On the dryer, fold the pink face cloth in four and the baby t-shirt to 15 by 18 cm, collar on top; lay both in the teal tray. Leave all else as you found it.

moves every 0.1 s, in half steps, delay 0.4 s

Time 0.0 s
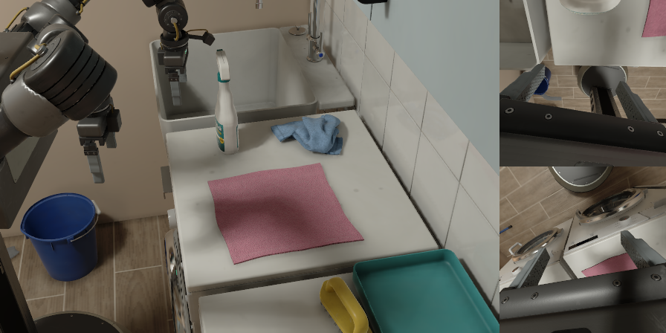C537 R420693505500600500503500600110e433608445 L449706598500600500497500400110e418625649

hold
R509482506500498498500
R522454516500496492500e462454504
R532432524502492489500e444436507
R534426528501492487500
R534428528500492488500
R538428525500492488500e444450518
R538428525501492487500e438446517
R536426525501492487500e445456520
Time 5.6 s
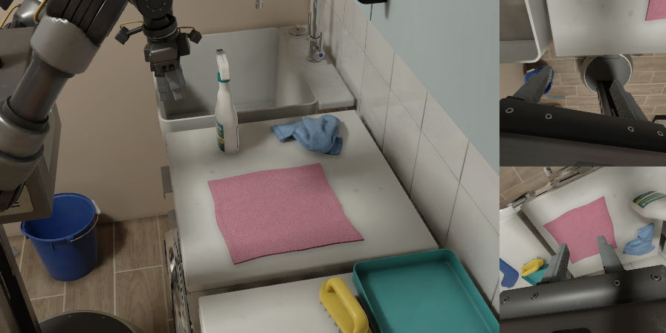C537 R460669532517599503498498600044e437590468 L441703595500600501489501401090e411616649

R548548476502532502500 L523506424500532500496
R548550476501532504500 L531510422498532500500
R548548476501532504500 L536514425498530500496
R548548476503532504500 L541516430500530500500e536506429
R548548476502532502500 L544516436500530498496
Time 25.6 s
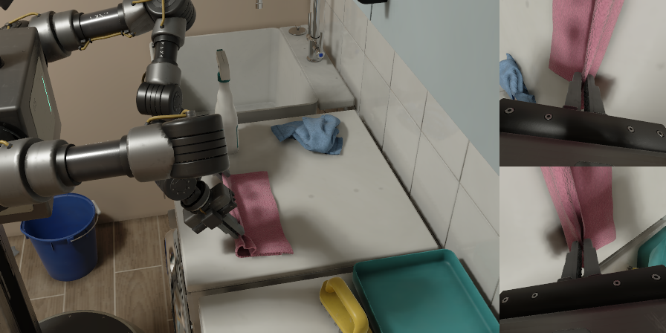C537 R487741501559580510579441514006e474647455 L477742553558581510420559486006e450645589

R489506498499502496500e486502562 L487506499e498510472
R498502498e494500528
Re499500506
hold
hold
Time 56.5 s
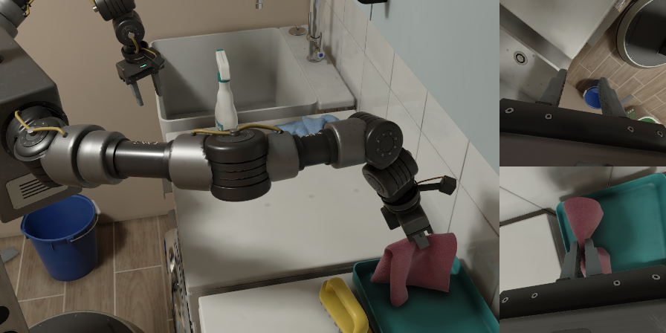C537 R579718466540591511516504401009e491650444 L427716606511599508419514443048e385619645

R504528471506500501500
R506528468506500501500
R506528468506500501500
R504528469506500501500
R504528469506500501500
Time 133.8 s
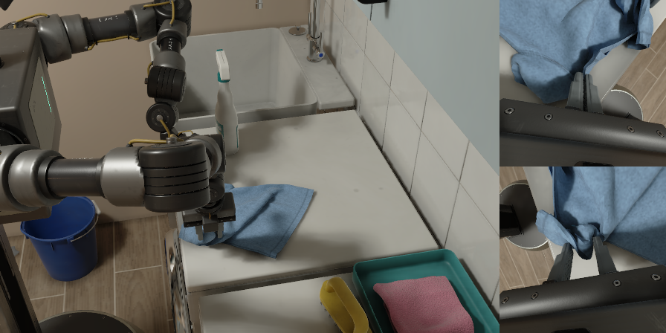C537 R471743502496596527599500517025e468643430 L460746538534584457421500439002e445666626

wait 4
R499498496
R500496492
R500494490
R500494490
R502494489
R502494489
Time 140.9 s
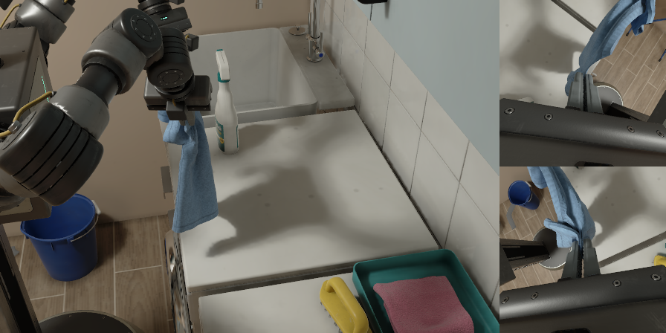C537 R466662495504587550600500493005e435613403 L458662542531583454417500444002e417607634

hold
hold
hold
hold
hold
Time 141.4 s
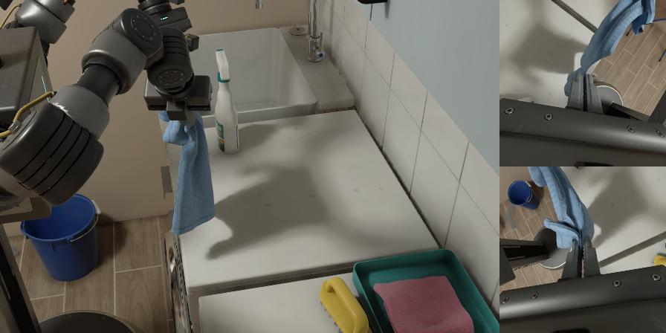C537 R466662495504587550600500493005e435613403 L458662542531583454417500444002e417607634

hold
hold
hold
hold
hold
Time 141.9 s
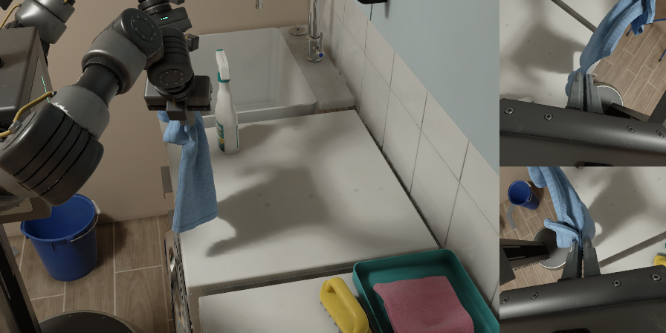C537 R466662495504587550600500493005e435613403 L458662542531583454417500444002e417607634

hold
hold
hold
R493512497498502500500 L494512499502498502500
R489526496496502501500 L489526498505496503500
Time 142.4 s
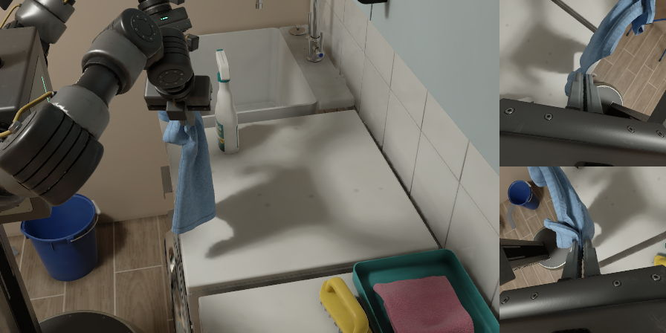C537 R466662495504587550600500493005e435613403 L458662542531583454417500444002e417607634

R487540495496504501500 L487540497507492503500
R489546494496504501500 L489548496507490505500
R491548496494504501500e506508499 L493550495507490507500
R495548497494504501500e509506502 L496548499509490506500
R502546500494504501500e511504506 L500546502509490506500
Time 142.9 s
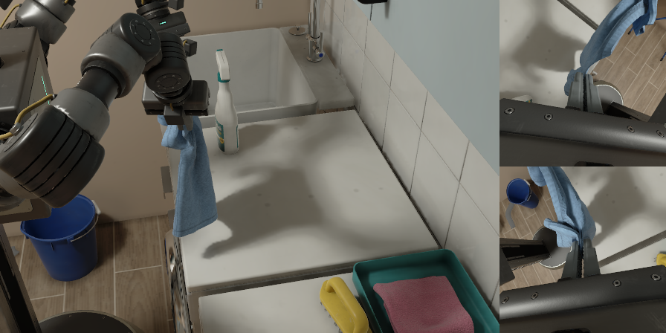C537 R464665495504587548600500492005e435614403 L456665541531584456418500442002e418607633

R506544499494506501500e516508509 L505544505507492507500
R516542501494506501500 L515542505508492509500
R525540503494506499500 L526540505508490509500
R535538503494506499500 L534540505507490507500
R540538504494506501500 L538540506507492507500
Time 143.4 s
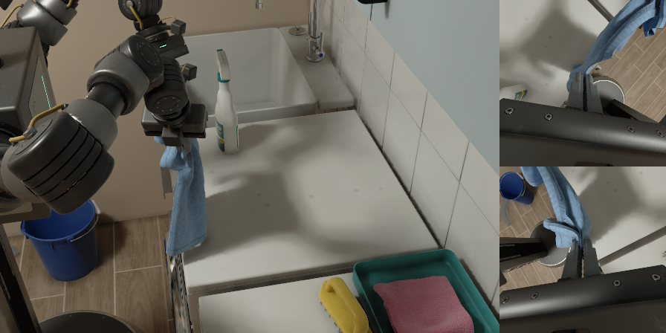C537 R463678494504590544599501489005e438616403 L455678541530589465424500435002e423608626

R542538506494506501500 L542538508507492507500e523516475
R546538507494506499500 L546536507507492507500e523514473
R548538506494504499500 L548536506507490507500e523518473
R548538504494506499500 L548536506507490507500e525520470
R544536505494506499500 L544536507507492505500
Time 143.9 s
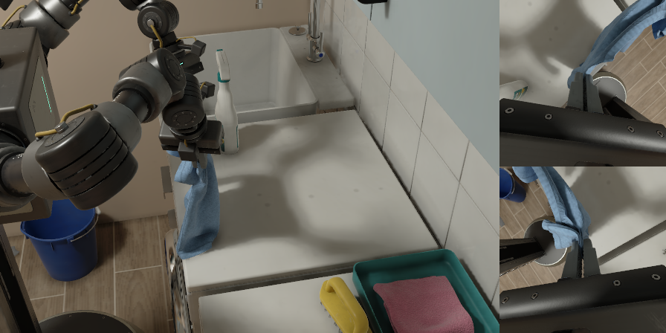C537 R471688495505592539599501484005e444619408 L463688542526593473429499430002e430613620

R542536506496506501500 L540536508507492505500
R538536504496506501500 L538536506
R538536504498506498500 L538536506500494500500
R538536504500506498500 L538536504500494498500
R538538504500506500500 L538538506500494498500
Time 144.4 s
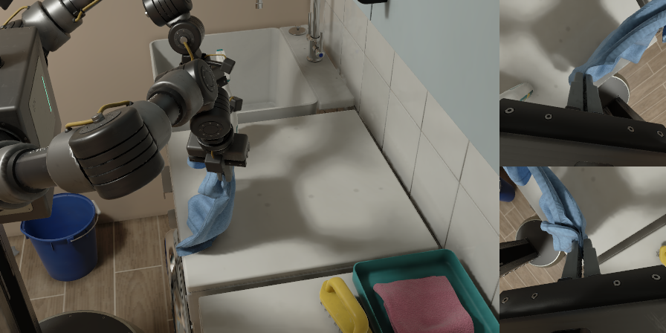C537 R483698497507594534598500480005e452622416 L475698543522596481434500425002e436618613

R538536504500506500500 L538536506
R538536504500506498500e516516519 L538536506500496498500
R536536505500508498500 L538536506500494498500
R538534504500508500500 L538536506
R538534504500506500500 L536534507500496498500e512522489
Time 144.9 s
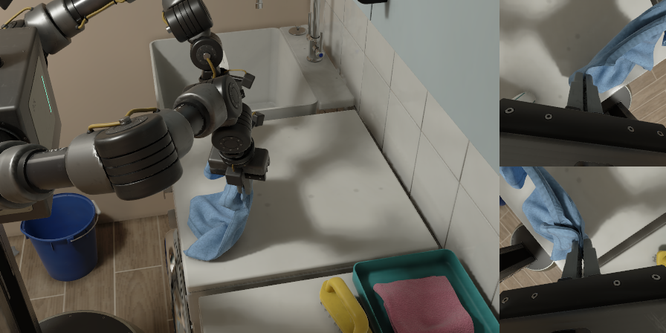C537 R493708498508594533597501475005e458627421 L485708545522596483438500421002e441625610

R540536504500506498500 L538536506500496498500
R540538504500506498500 L538536506500494498500
R538538504500506500500 L538536508
R540536506502508500500 L540536508500494498500
R540536506502508498500 L542536508497494496500
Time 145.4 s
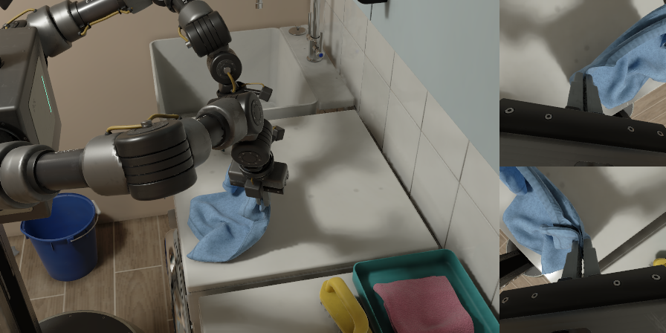C537 R502717499509594532595501470005e463633426 L495717546524596483441500419002e445633607

R542538504502510498500 L542538506497494495500
R544538503504510497500 L542538508496496493500
R544538503504510497500 L542538508496494491500
R544538503504510497500 L544540507496494491500
R546538505504510497500 L544538507494494493500
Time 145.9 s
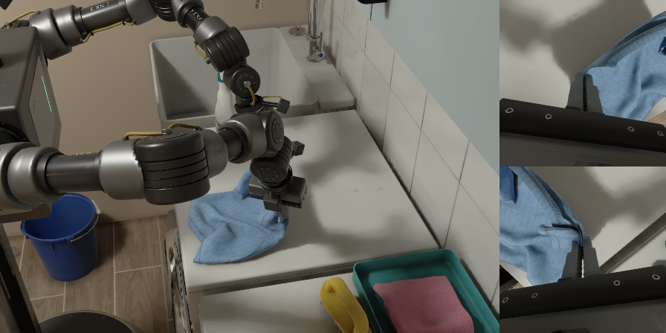C537 R512727501512594532594500465005e467640431 L505727547525595483444500417002e448641604

R546538503504512497500 L546536507494494493500e506536491
R546534505504512497500 L547534509496494491500e506532489
R548532504504512497500 L547532509496496491500e505532487
R548530506504510497500 L547528509496494491500
R546528507504510497500 L547528511496494491500
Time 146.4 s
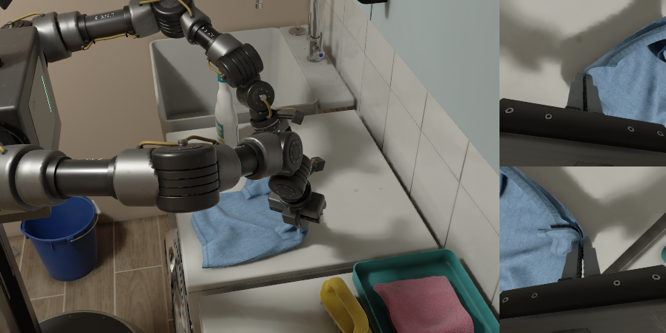C537 R524738502516593534590500457005e471649436 L516737549532593480448500415002e450651602

R540522506504510497500 L541522510496496491500
R531514504 L530516508496496493500
R516506501502504498500 L518506507
R506500499
hold
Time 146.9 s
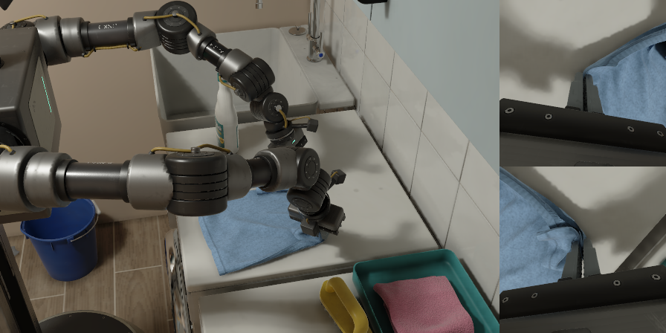C537 R535746504520591535586501449005e474658444 L528746550539589478452500413002e452660598

L500498502
hold
R502500498498502500517
R502498498
R502494498500502500528
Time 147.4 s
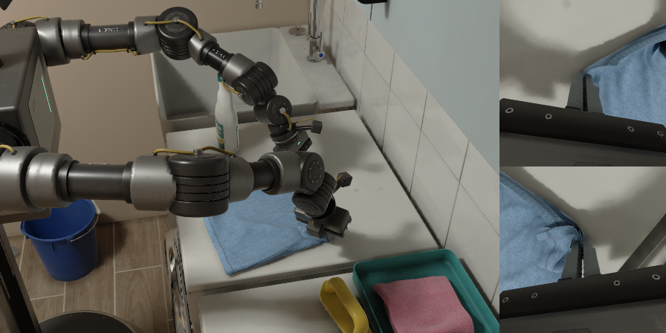C537 R538747504522591536585500447005e474660446 L531747551542588478452500412002e452664597

R502490498
R500482500500500500513
R500468502
R498454500500500500513
R492444500
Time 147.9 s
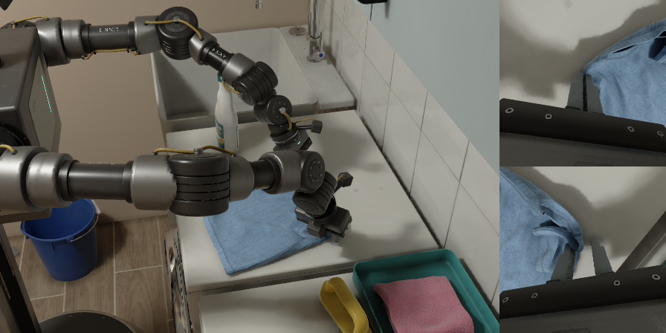C537 R539747504522591536584500446032e474660446 L531747551542588478453500412002e452664597

R487438499502502498513
R485434499502504498500
R483432497502504500513e488450480
R484434499502504500500
R482436500502504500508
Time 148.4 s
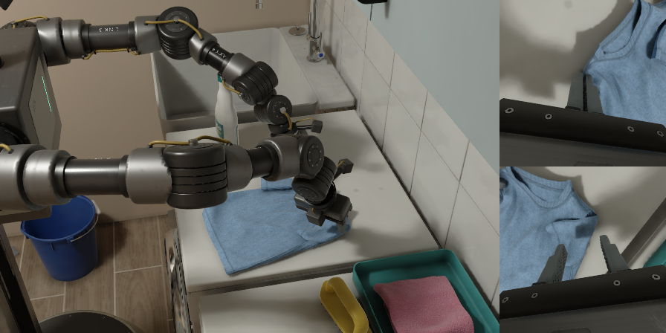C537 R538737504522591535584500446059e473654444 L531747551542588478453500412002e452664597

R470442504502504498500
R458448507500506498508
R453452510502506500500
R453452512502506500508
R453452512502508500500
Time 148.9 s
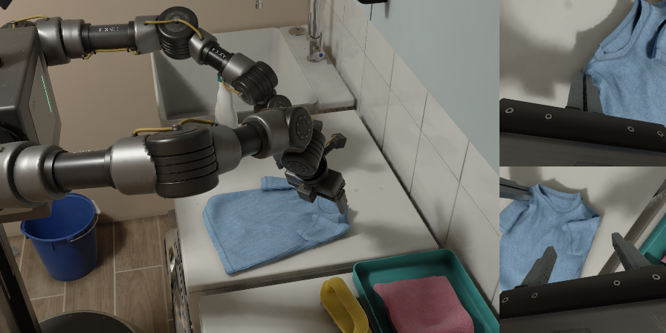C537 R533720503525590536582500443085e470643438 L531747551542588478453500412002e452664597

R453454512502508500509
R451452512502506500500
R457456511502506500500
R473474508
hold
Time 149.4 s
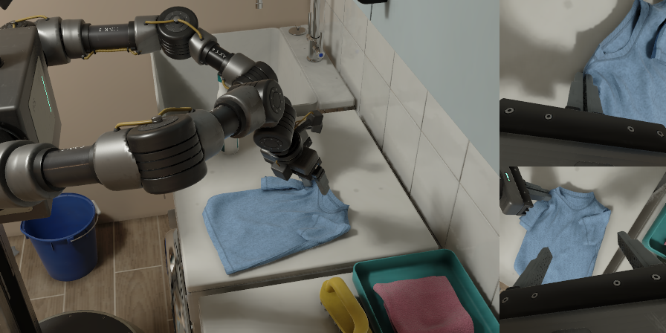C537 R522707506529589536578499438108e466634432 L531747551542588478453500412002e452664597

R500502500
hold
hold
hold
R498498500
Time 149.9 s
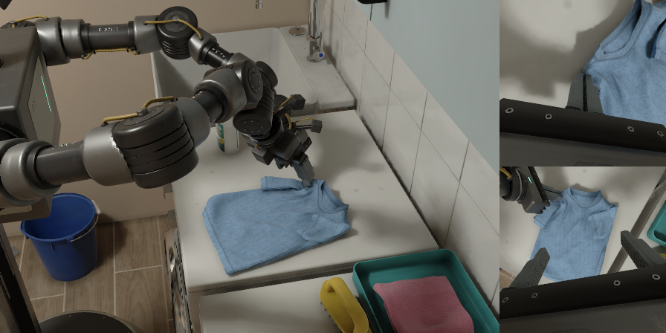C537 R514700508531588536576500435110e463629430 L531747551542588478453500412002e452664597

hold
hold
L500500500500500500514
L500498500
L500496500500500500522
L500488500
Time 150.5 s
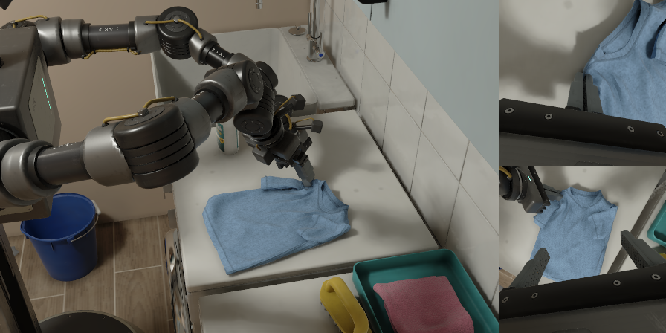C537 R514700508531588536576500435110e463629430 L531747551542588478453500412002e452664597

L498480500500500500506
L498464500
L500454500
L500464500
hold
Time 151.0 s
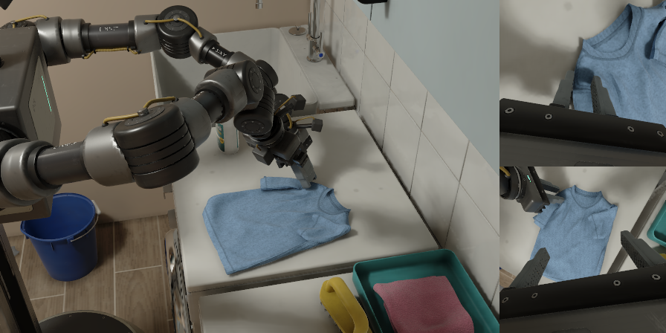C537 R514700508531588536576500435110e463629430 L531745551542588478453500412033e452663597

R500500502 L500498500
hold
hold
hold
R499500496 L489486498500504502503
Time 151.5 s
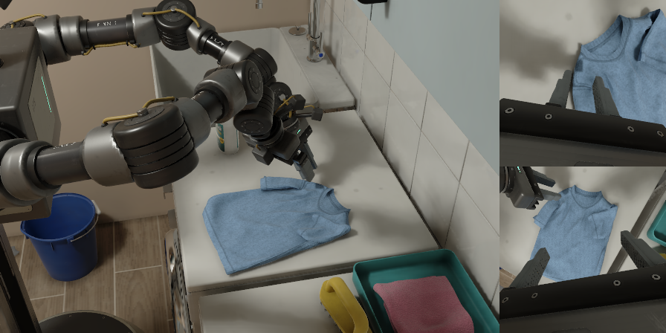C537 R514700508531588536576500435110e463629430 L531738551542588478453500412033e452658598

R500500492500502500500 L478472494503508505506
R502500489500504500500 L468456492506514509500
R502498489500504500500 L459450490508516511509e493444493
R504498489 L457446490508518511500
R504498491500504500500 L455448491509518512505
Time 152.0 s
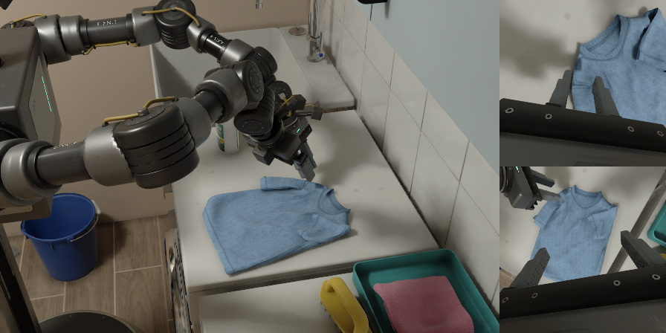C537 R515700508531588536576500435110e463629430 L530737551541589478451500413033e452657599

R507500494 L457454490509518512500
R507500496500504500500 L458460492509518512503
R508500498500504500500 L458468494507516513500
R508500498500504500500 L458472494508518511504
R508500500500504500500 L458478496511524506500
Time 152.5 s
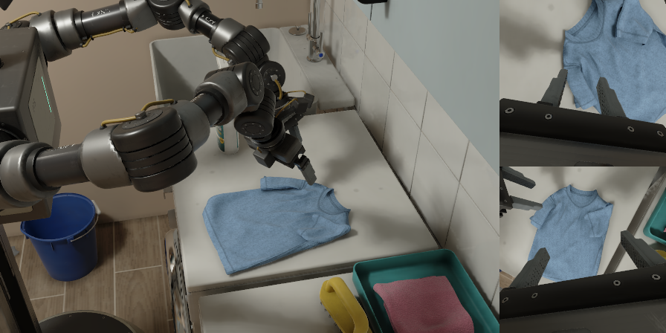C537 R515700505532588534574500433110e462629428 L519724549529593479439501421046e449644598

R508500500500504500500 L459484498513528501503
R511500502500506500500 L459486498514530497500
R514502507500508500500 L459486498514530497503
R517504513500508498500e506496521 L457486499514532497500
R520504516500508498500e507496525 L457488501514532497504
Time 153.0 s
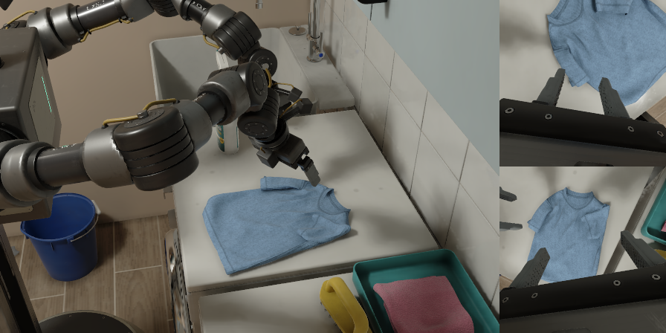C537 R518700505533588534572500430110e463630429 L509716547518597483425503434056e447635596

R522504518502510500500e508500527 L457488501515532495500
R521508522502510500500 L457490501516530497503e482464491
R523508524500508498500 L459490498514530497500
R524508526500508498500 L461490498514532497504
R524508528500508500500 L463492499514532497500
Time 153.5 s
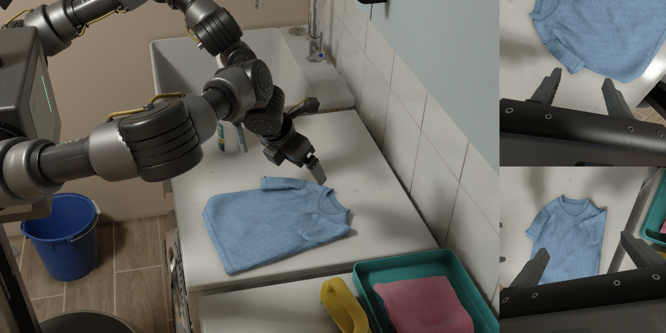C537 R522701507535588531567500425110e464629433 L498713547518598490410512458063e444627597

R523508530500510500500 L465492499516532497503
R521508530500510500500 L469494498514532497500
R518506529502508498500 L471496498514530497504
R516506527502508498500 L477496497513530495500
R512506528500508498500 L481498496515532495500
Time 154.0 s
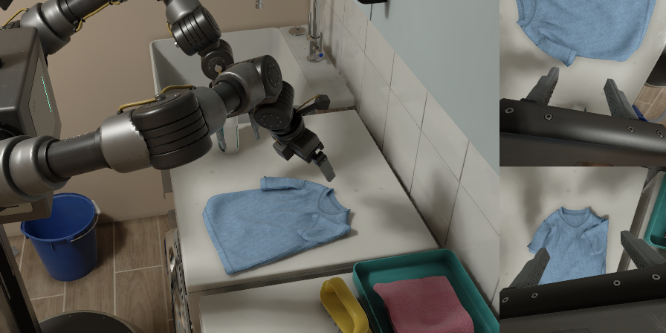C537 R528703514538588529561500420110e467631442 L488711547520598498403520487073e440619596

R508506527500508500500 L485498495516532497500e488480474
R505504525500508500500 L487498495516532497505e488480470
R503504524500508500500 L488500492516532497500
R501504524500508498500 L488502492516532497500
R501506526500508498500 L490502490516532497500
